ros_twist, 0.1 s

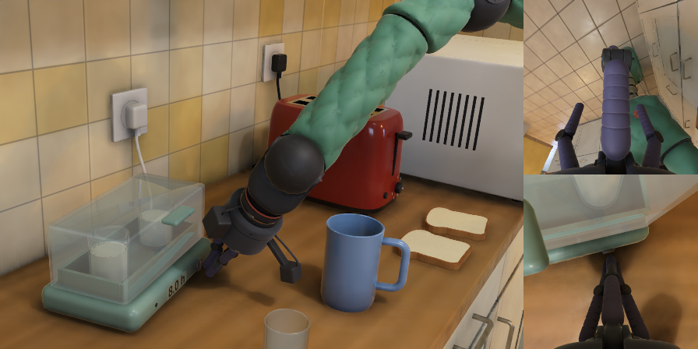R 497 -691 934, -8 -57 -82, -82 -43 37, 2. L 493 -46 1119, 0 0 -100, 0 -100 0, 102. Camera 1188 -187 1386, -80 -50 -33, -54 84 5

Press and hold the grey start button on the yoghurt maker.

right_twist: {linear: {x: 0.002, y: -0.007, z: 0.003}, angular: {x: 0.00, y: 0.00, z: 0.00}}
right_gripper: {position: 0.000}
left_twist: {linear: {x: 0.000, y: 0.000, z: 0.000}, angular: {x: 0.00, y: 0.00, z: 0.00}}
left_gripper: {position: 0.102}
